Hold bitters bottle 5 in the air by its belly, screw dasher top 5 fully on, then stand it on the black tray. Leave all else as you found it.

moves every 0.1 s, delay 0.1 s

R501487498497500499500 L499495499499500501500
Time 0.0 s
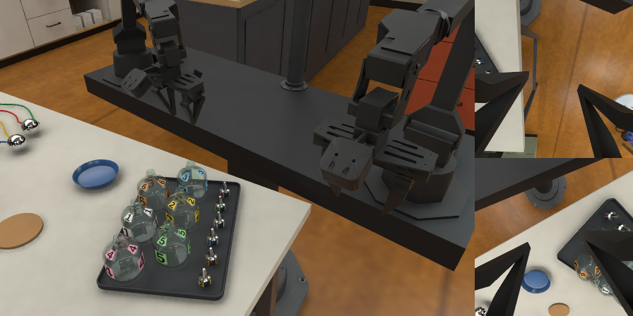C536 R469611436499600501577501437066 L544596351501600501577500436066

R500482496495497496500 L490496500
R500474492490492492500 L477498501498500502500
R499469485484485486500 L456500503
R499461477478479481500 L437503506
R499458471473475479500 L423505510
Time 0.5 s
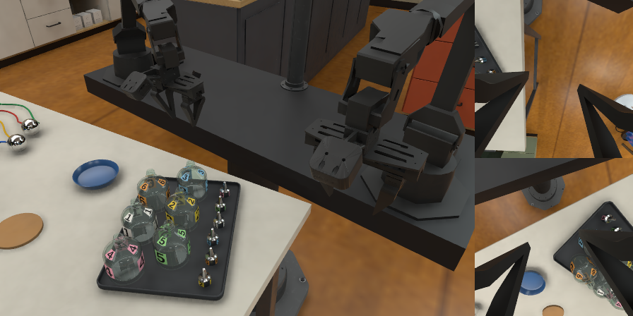C536 R469612435504600498582496443066 L539597352500600500578500437066

R499460469469472478500 L416508514499501501500
R499461468466472479500 L412509516
R499460468463472480500 L409509517
R498459468461474481500 L409508517
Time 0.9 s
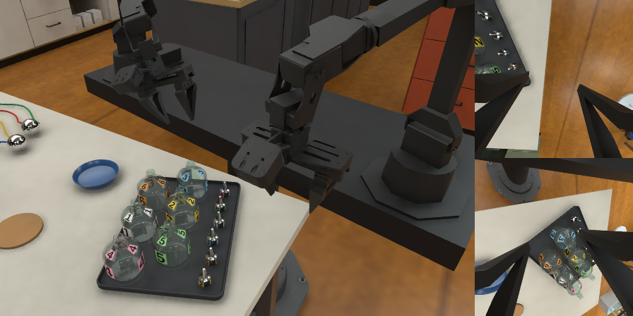C536 R469607426528593478591467476066 L516600356500600500578500438066

R498459468459475483500 L410507516
R497466467459478484500 L413508515
R496478467460480486500 L417510514
R495483467460483487500 L433517512
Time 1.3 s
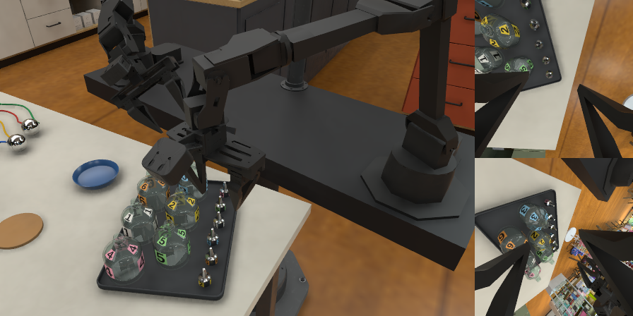C536 R469603417553574458585452522066 L489603361500600500578500437066

R496487468460485488500 L455524509500501500500
R496487468459488489500 L475522505
R496479466457490489500 L488513502
R496475467456493489500
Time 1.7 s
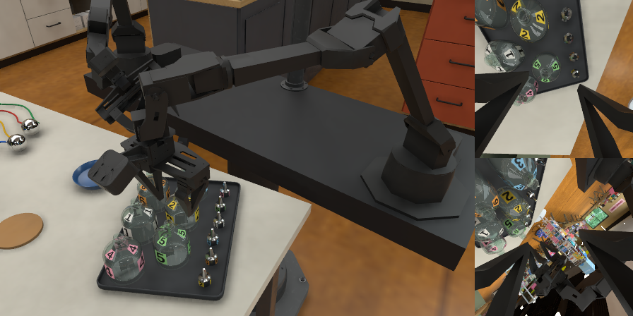C536 R469599407570545444571463560066 L473611365502600500577499436066

R495474469457495490500 L494496500
R495475473462498491500
R496478478470499493500
R496482485480500494500
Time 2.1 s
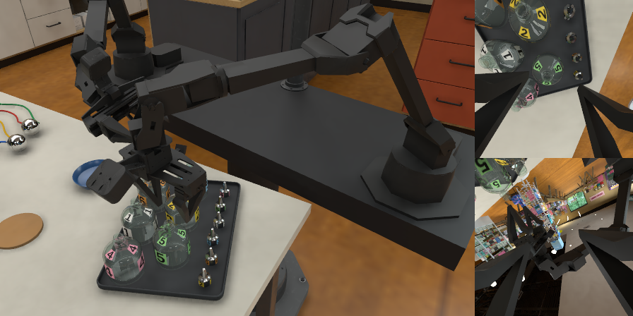C536 R468595399577512437564490577066 L472614365502600500577499436066

hold
hold
hold
R499488497 L495495500
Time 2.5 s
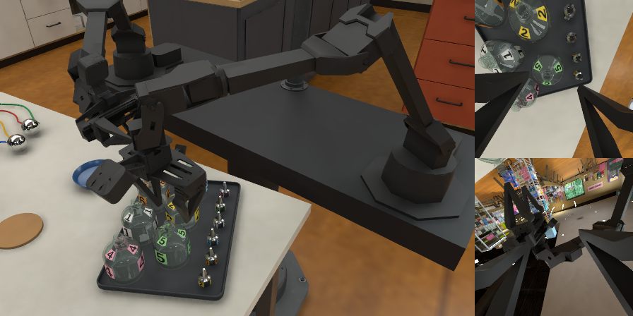C536 R467594395577500437563500577066 L472614365502600500577499436066

L492502501499501504500
L489511501499502506500
R499488498 L488519501499503506500
L490524502499503505500
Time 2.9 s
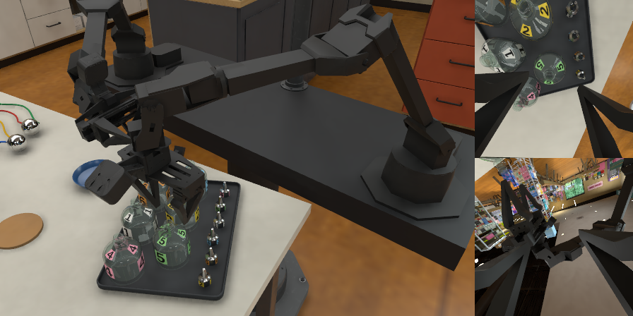C536 R467593395577499437563500577066 L471615365500600500577500436066

L493524502
L495522502500502503500
L497521501
L498521501
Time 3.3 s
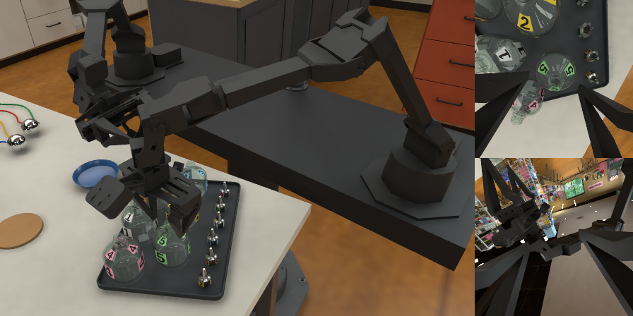C536 R467593395577499437563500577066 L469623365496600499576502435066

L498520500500500501500
L498517500
L499514501
hold
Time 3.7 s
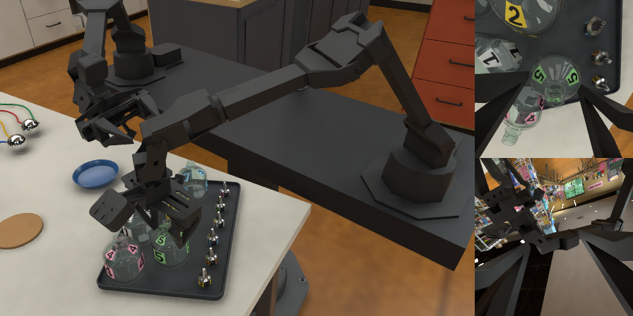C536 R467593395577499437563500577066 L468630365496600500575503434066

hold
hold
hold
L498497501500500501460
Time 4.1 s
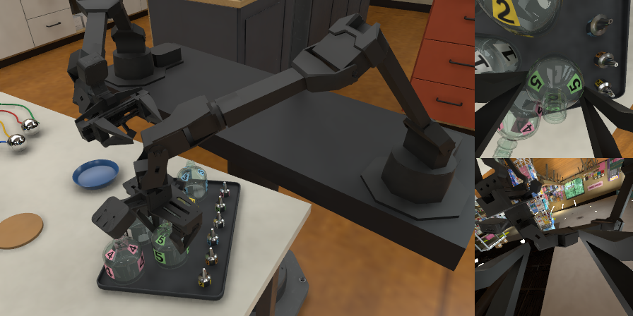C536 R467593395577499437563500577066 L469632365496600500575503434066

L498497501500500501460
L498497500500500501460
L498497500500500501490
L498497500500500501490
L498497500500500501490
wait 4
L495474500499500504500
L493452499498499506500
L492434499
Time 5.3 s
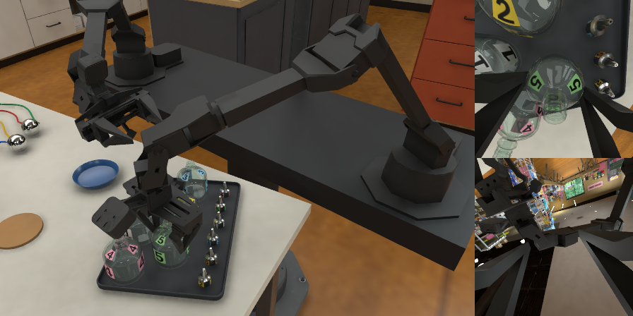C536 R467593395577499437563500577066 L469632365497600500575503434064

L491418498
L493405499497500508500
L498401504
L511405516498500506500
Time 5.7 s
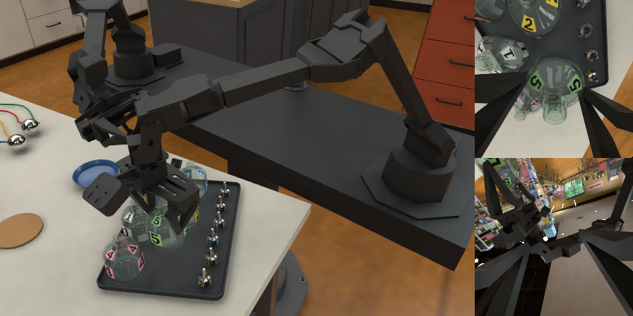C536 R467593395577499437563500577066 L468618365497600500576502435064

L524414530
L530424538
R500489498 L532435540499500505500
R507490494 L528446534
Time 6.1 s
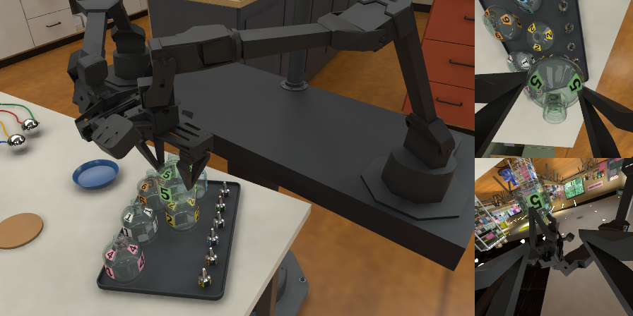C536 R467593395577499437563500577066 L475599373496600500576503435064

R514492490498500500500 L523456526
R518494488 L515465517
R519494488 L509472510
R513493491498500500500
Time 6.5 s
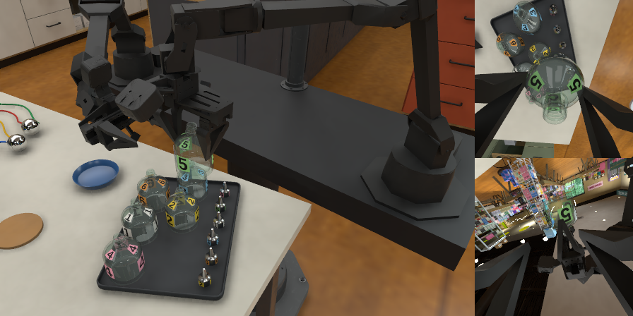C536 R470594392577500437563500577066 L481592380496600500576503435064

hold
R504490497
hold
hold
hold
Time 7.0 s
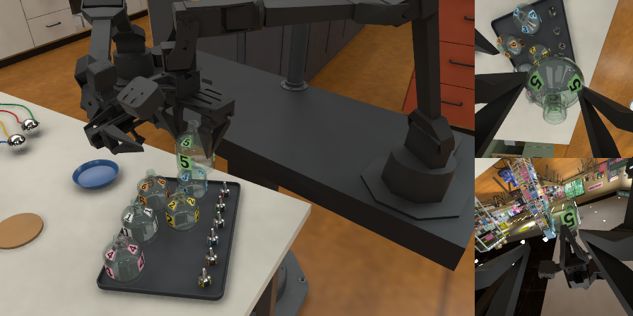C536 R472595391577500436564500577066 L481592380496600500576503435064

hold
R511493498497500503500
R520497498496500506500
R529501497494500508500
R533502495494500508500
R530499492495500506500
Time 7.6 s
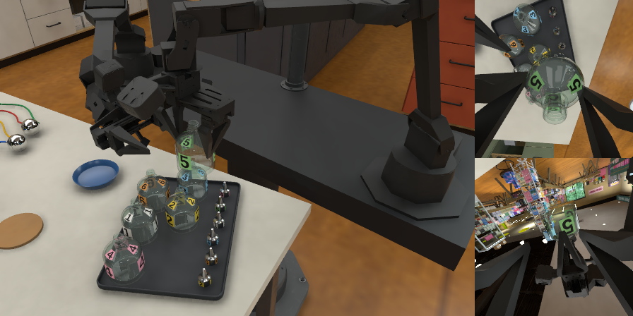C536 R476596390577503436564505577066 L481592380496600500576503435064

R524495489
R516491491
hold
hold
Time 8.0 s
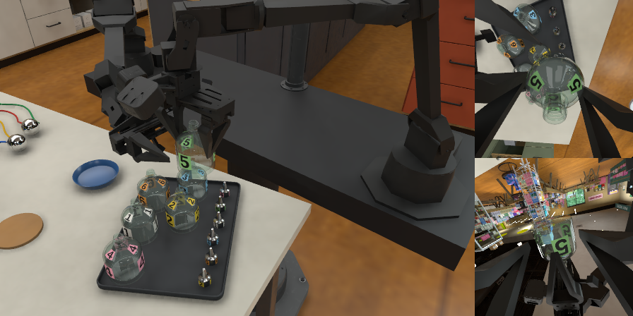C536 R484599388577506436563510577066 L481592380496600500576503435064

hold
hold
R507488494 L501481501
R512488489 L500483501
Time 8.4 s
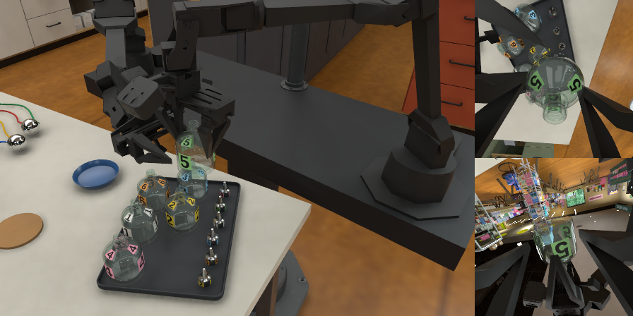C536 R484599387577506436563510577066 L481592380496600500576503435064

R516488486 L499484500
R519488485
R519488486
R517488487
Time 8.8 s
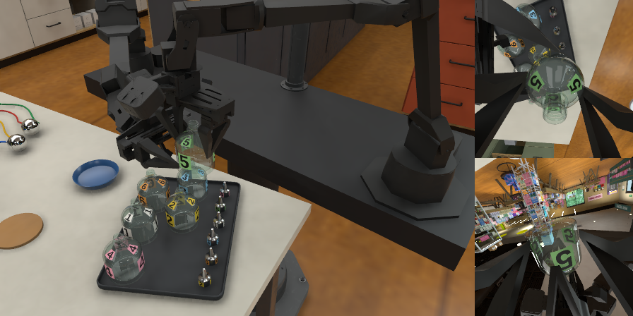C536 R488599383577506436563510577066 L481592380496600500576503435064

R513488491
R508487495497500500460
R504481499496500499460
R502476501495499499490
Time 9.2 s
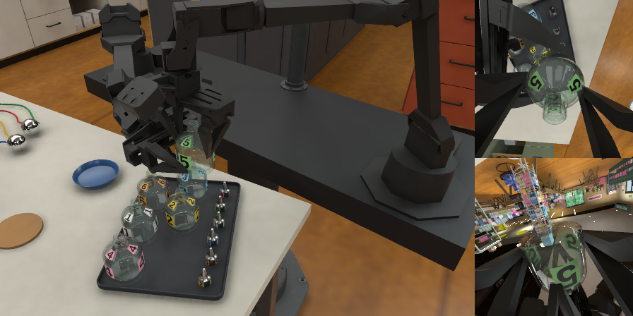C536 R491599380576506436563510577063 L481592380496600500576503435064

R502475501495499499490
R502475501496499499490
hold
hold
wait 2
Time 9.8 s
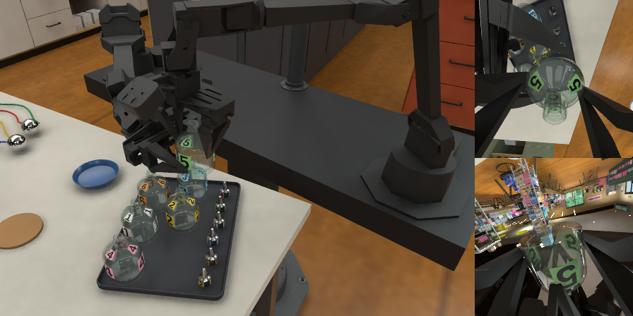C536 R491599380577507436563510577063 L481592380496600500576503435064

L500484501499500504510
hold
L499480501
L499473500499500503500
L498461499
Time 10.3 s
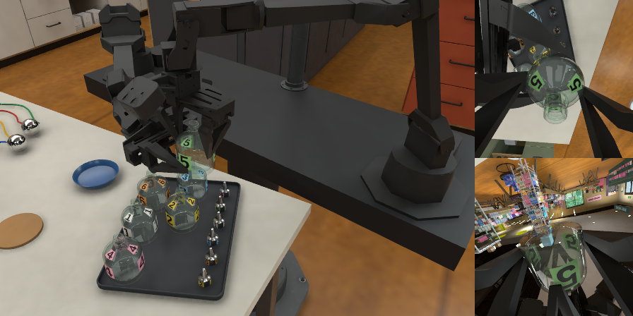C536 R491599380577507436563511577063 L481592380496600500576503435066

L499450499
L503443504499494503500
L509441512500484504500
R495471500495500498500 L514459521501472505500
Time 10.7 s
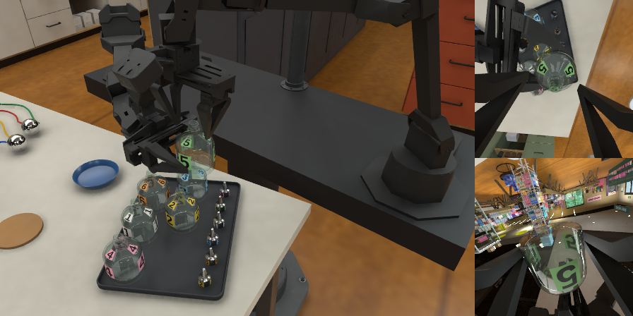C536 R491599380577507436563511577063 L481580380495600500576504436066

R484464500494500498500 L516491528501463505500
R467459497 L518517530501460505500
R448454493 L517538527501462504500
R435452489494500497500 L515548524502466504466
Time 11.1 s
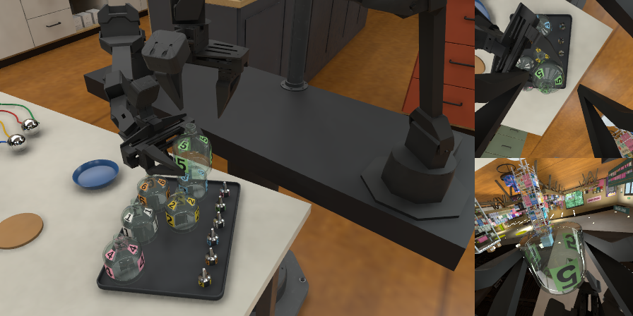C536 R489601380577507436563511577063 L485578386495600499595504468066

R429459487495500497500 L514550521501468504500
R435466488495500498500 L512553520501471504500
R447468490495500499500 L511559518501475502500
R464473493 L508562514501481501500
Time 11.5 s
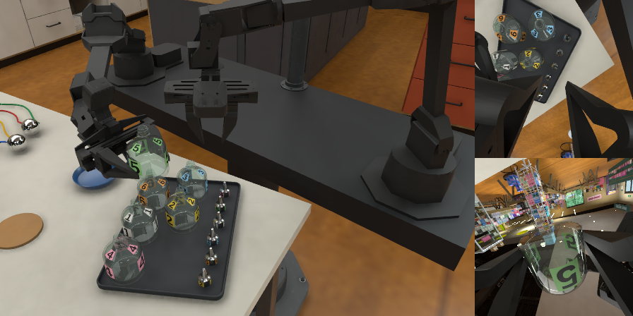C536 R469600377577507436563509577063 L489599393496600500600504505032

R480479496 L505562510
R492480499 L503559507
R498476500496500499500 L502549505
R500473501 L501533503
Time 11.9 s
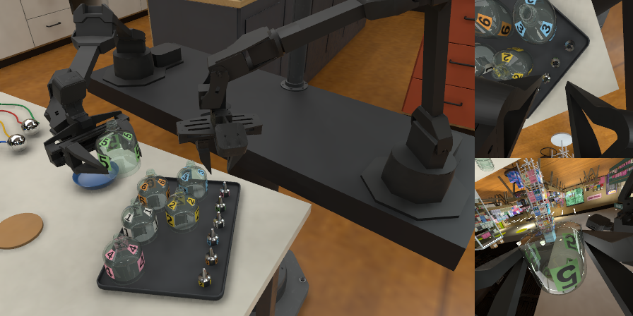C536 R460597376577506436563510577063 L491618396496600500598504522032

R500472501 L500518502
hold
hold
hold
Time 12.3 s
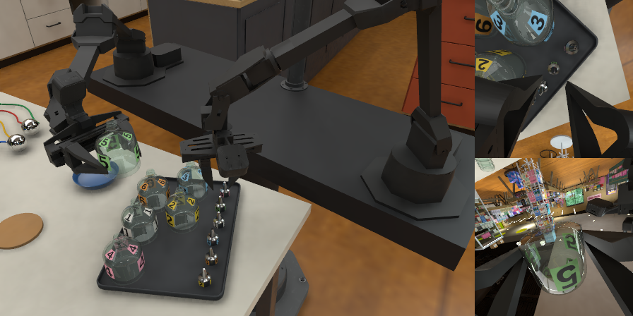C536 R460597376577506436563510577063 L492627397496600500598504522032

hold
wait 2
L498507502
L497515503501499500500
L496522503
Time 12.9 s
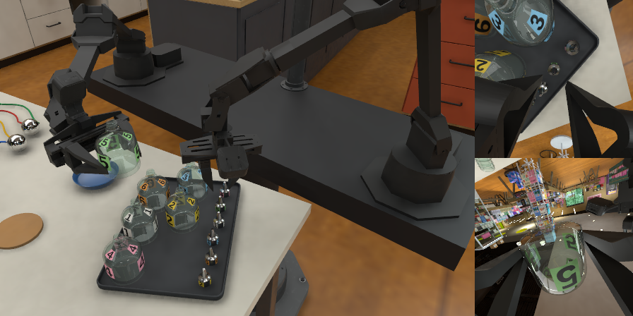C536 R460597376577506436563510577063 L492628397496600500598504522032

L497524503
L498522503
R500472501495500499500 L498520503
L498517502
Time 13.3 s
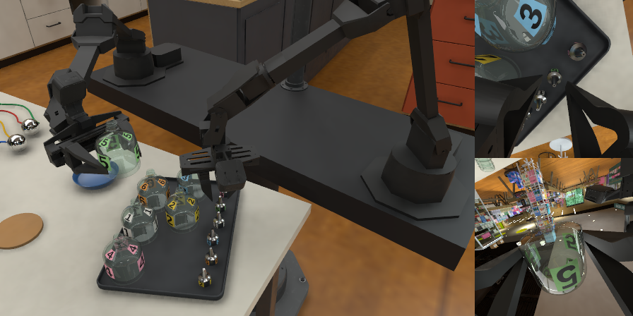C536 R460597376577506436563510577063 L491635397497600500597503523032

L499515501
L499510501
hold
L499502501
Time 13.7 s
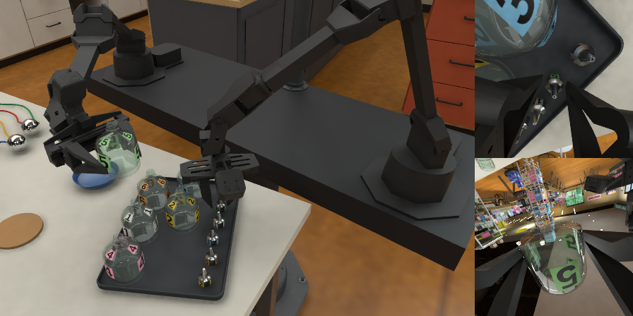C536 R460597376577506436563511577063 L491640397497600500597503523032

hold
L499500501500500500468
hold
hold
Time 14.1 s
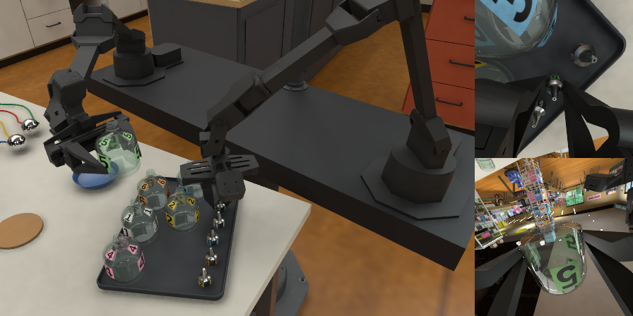C536 R460597376577506436563511577063 L491640397497600500597503523021

L499498501
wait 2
L495478500500500503500
L492458500499500505500
L491437501
L489417501
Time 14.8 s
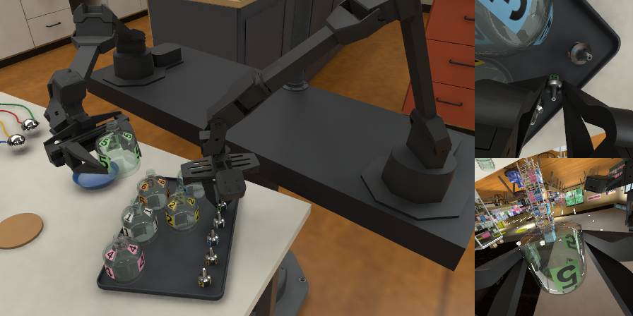C536 R460597376577506436563511577063 L491638397499600501597501523021

L492406501499499506500
R502471501 L495399499499496506500
R511466503 L496395495500487506500
R525462506494500498500 L494394491501477505500
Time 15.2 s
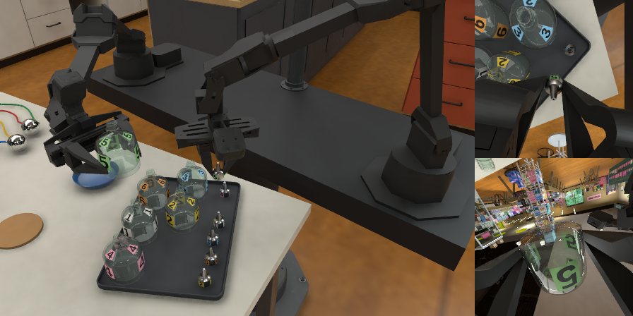C536 R460597376577506436563511577063 L490615398497600500597502525021

R544462510 L492400485502468504500
R559462513494500498500 L490405481502462502500
R568467513495500498500 L489408478502456502500
R569474511496500498500 L488416475502451501500
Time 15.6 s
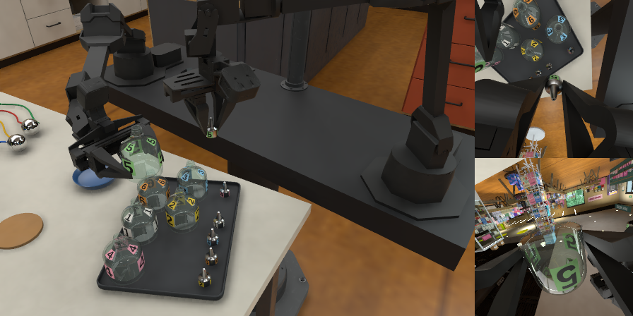C536 R472601377576507436563510577063 L488588394497600501583502556021

R559475509 L487441472502447500500
R545475507496500498500 L486463470502447500500
R527480504 L487482473502454501500
L489492478502465501500
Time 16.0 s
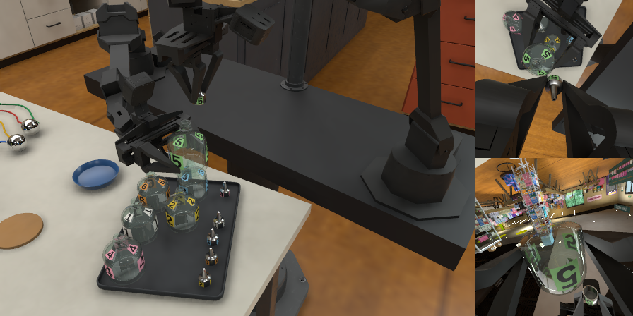C536 R489599380577507436563510577063 L483571386497600501538500592021

L493496486501479501500
R502481499 L496496492
R501476500
R501471501496500498500
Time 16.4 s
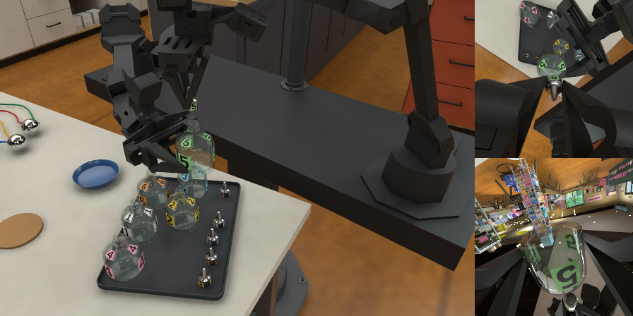C536 R491599380576507436563510577063 L481571382497600501516499599021

R501470501
R501469501495500498500
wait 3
R501470501 L503494499499499503500
L506495498499500504500
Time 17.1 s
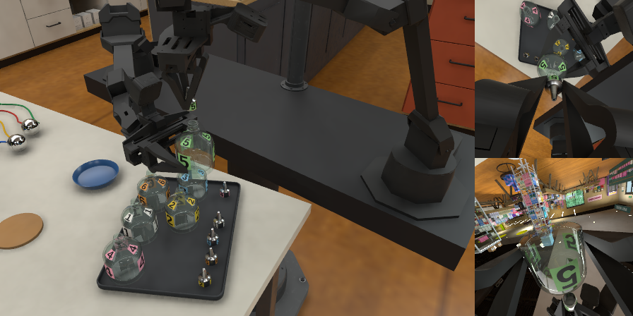C536 R491599380576507436563510577063 L481571381497600501515499599021

L507498498499500505500
L508495498
hold
L506486500
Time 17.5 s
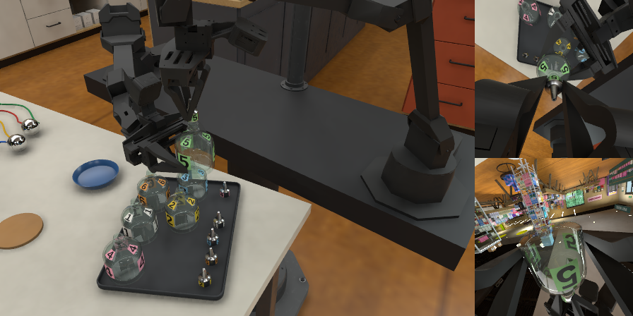C536 R491599380576507436563510577063 L481576381498600502515499599021

L505483500
hold
hold
L504483500
L503486500
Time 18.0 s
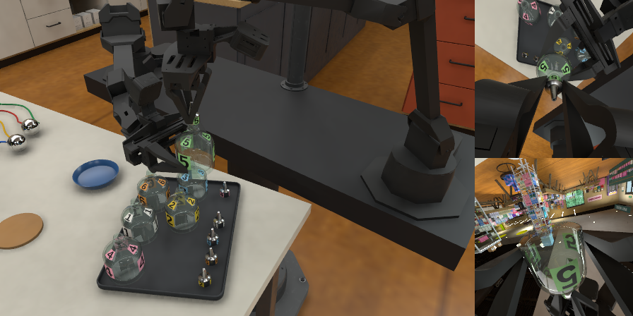C536 R491599380576507436563510577063 L482577381498600502515499599021

L503488500500500506500
L503489500
L504487499
hold
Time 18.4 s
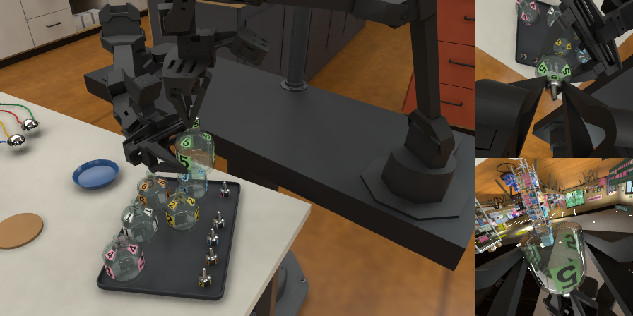C536 R491599380576507436563510577063 L482579381496600502516498599021

L504485499499499504500
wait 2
L503485499498513504500
L503485499497528504500
L503485499496546504500
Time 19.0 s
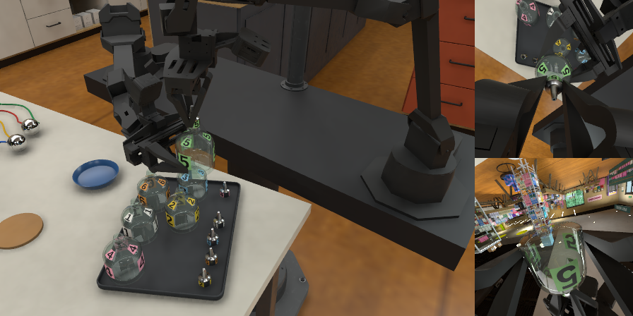C536 R491599380576507436563510577063 L482579381496600502518498598021

L503485499495556505500
L503485499495563505500
L503485499495566505500
L503485499495567505500
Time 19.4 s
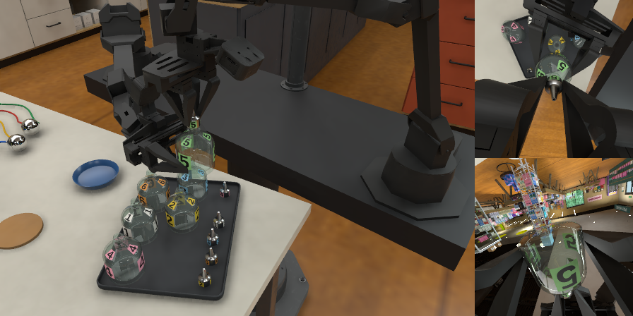C536 R491599380576507436563511577063 L482579381496600502568501573021

L503485499495567505500
L503485499495567505500
L503485499495567505500
L503485499495566505500
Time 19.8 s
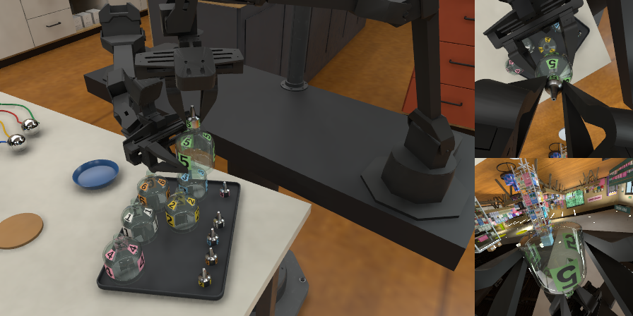C536 R491599380576507436563511577063 L482579381496600502600504505021

L503485499495567505500
L503485499495567505500
L503485499495567505500
L503485498495566505500
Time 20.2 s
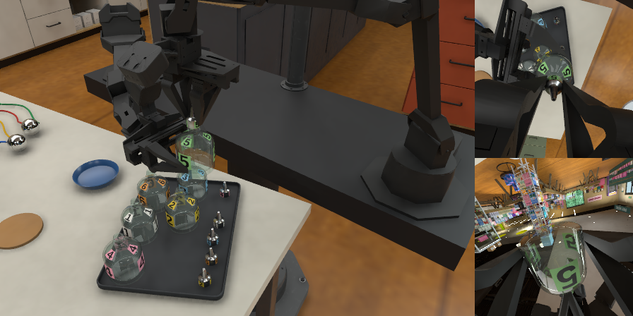C536 R491599380576507436563511577063 L482579381496600502575505434021

L503486498495566505500
L503486498494567505500
L503486498494567505500
L503486498494567504500
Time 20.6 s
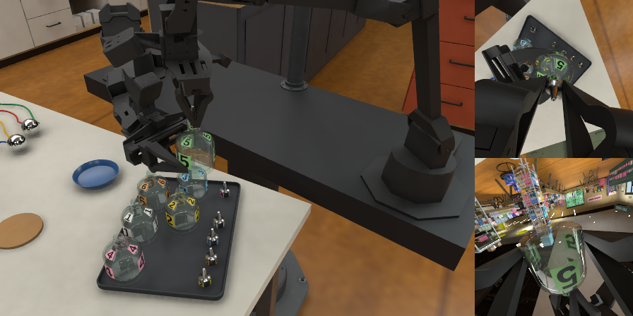C536 R491599380576507436563511577063 L482579381496600503509503400021

L503485498494567504500
L503485498494567504500
L503485498495567504500
L503486498495567504500
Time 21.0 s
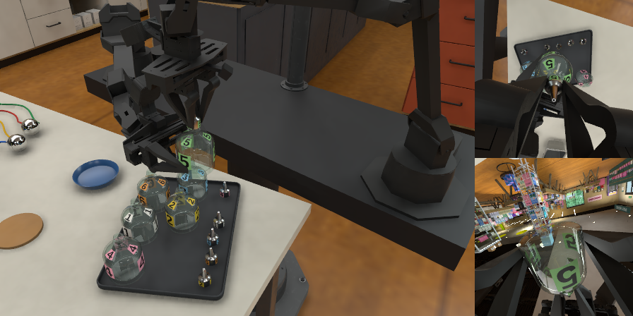C536 R491599380576506436563511577063 L482579381496600502438499422021

L503486498495565504500
L503486498495557504500
L502486498496546504500
L501488498497529503500
